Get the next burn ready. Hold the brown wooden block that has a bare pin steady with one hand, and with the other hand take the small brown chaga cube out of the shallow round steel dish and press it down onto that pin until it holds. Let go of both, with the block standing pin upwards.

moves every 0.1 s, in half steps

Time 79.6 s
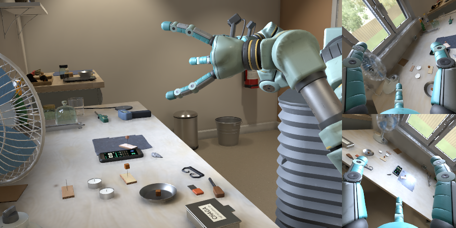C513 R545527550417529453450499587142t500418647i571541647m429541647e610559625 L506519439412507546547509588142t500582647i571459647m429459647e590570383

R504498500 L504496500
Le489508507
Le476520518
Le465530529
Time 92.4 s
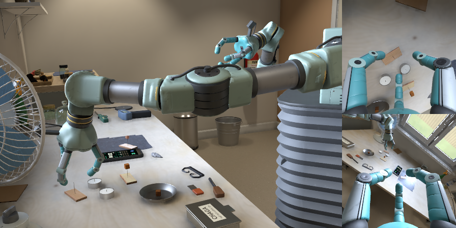C513 R546527550417529453450499587037t500473647i523513646m477513646e610558626 L436588457474593526434463566066t500541646i536479646m464479646e522535432

Lt500496499i495503499m505503499
Lt500498500i498501500m502501500
Lt500495500i495502500m504502500
Lt500496501
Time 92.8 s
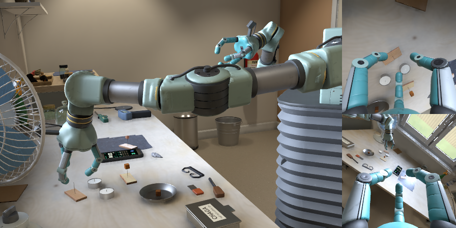C513 R546527550417529453450499587037t500473647i523513646m477513646e610558626 L436588457474593526434463566055t500535646i531482647m469482646e522535432

Lt500499500i499501500m501500500
Lt500496499i495503499m505503499
L504498500t500498500i499501500m501501500
L504514502t500497499i496502499m503502499
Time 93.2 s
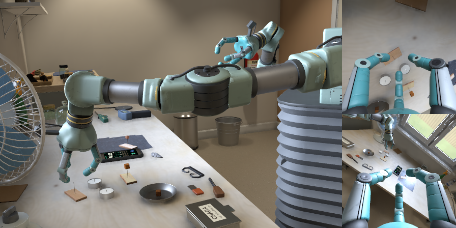C513 R546527550417529453450499587037t500473647i523513646m477513646e610558626 L436589457474593526434463566048t500532646i527484646m472484646e522535433

L502532502500502500500t500501501i501500501m499500501
L502544504500502498500
L502544504
L504536502
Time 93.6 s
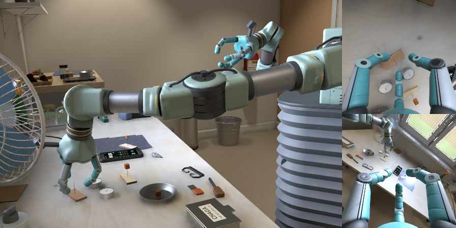C513 R546527550417529453450499587037t500473647i523513646m477513646e610558626 L435597458475593526434464566049t500533647i528484647m472484647e521538437

L504526500
L506518501
L506514501
hold
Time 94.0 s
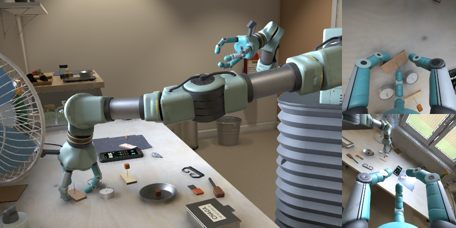C513 R546527550417529453450499587037t500473647i523513646m477513646e610558626 L435601457475593526434464566049t500533647i528485647m471484647e521540439

L506502503i500499500
hold
Lm501499500
Li500498500
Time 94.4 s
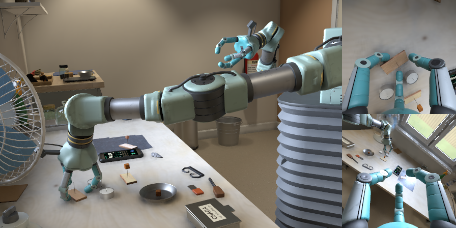C513 R546527550417529453450499587037t500473647i523513646m477513646e610558625 L435601457475593526434464566049t500533647i528485647m472485647e521540439

Lt500494500i496501500m504501500
L504500502t500491499i493503500m507503500
L504498502t500495499i494502499m506502499
Lt500493497i490505497m510505497
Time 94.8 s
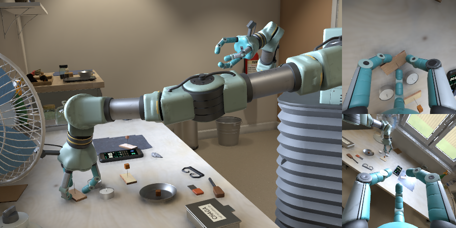C513 R546527550417529453450499587037t500473647i523513646m477513646e610558625 L435601457475593526434464566035t500525646i523487646m478487646e521540440

Lt500491497i489506496m511506496
Lt500493498
Li494502498m506502498
Lt500499500i493502498m507502498
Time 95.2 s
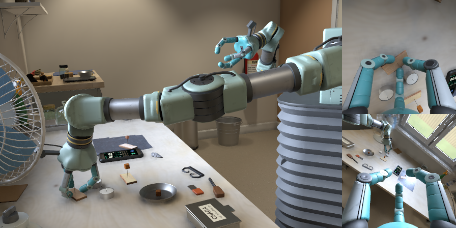C513 R546527550417529453450499587037t500473647i523513646m477513646e610558626 L435601458475593526435464566023t500518644i519492644m481492645e521540440

Lt500499500
Lm507502497
hold
hold
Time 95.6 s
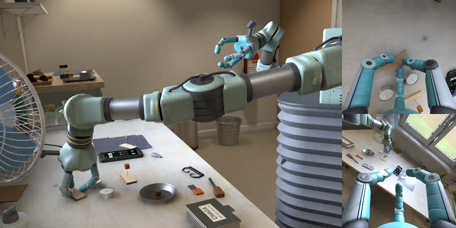C513 R546527550417529453450499587037t500473647i523513646m477513646e610558626 L435601457475593526435464566022t500517644i519492645m481493645e521540439

hold
L508494501
hold
hold
